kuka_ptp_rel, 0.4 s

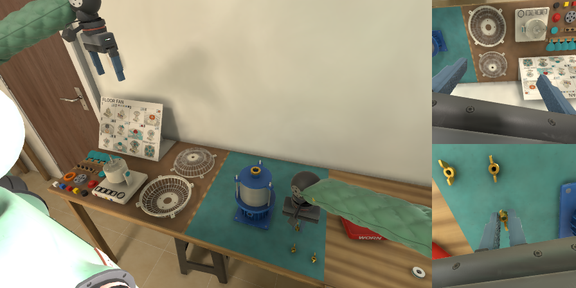R joints 96 55 -119 119 -99 67 -127, 642 -271 825, 0 0 -100, -21 98 0, 14. L joints 138 69 -102 124 123 -107 54, 516 349 1334, 0 0 -100, 8 100 0, 110. Torso joints 666. Base. Camera 108 -363 1571, 64 49 -59, 56 -82 -8

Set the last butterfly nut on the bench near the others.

R: PTP_REL {A1 -2.16, A2 -0.53, A3 -0.46, A4 -1.09, A5 -1.91, A6 -1.56, A7 0.30}
R: GRIP(6.0)
L: PTP_REL {A1 0.04, A2 0.03, A3 0.02, A4 0.05, A5 0.03, A6 -0.01, A7 0.04}
